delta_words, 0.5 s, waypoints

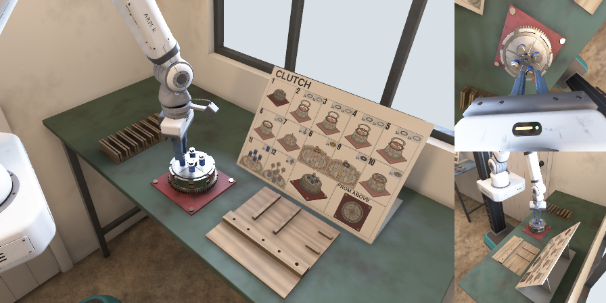R -116 561 703, 0 100 0, -20 0 -98, 20. Camera 672, 0 62 78, 100 -1 0

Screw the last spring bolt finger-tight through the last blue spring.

R right 1 ccw 1 close 20
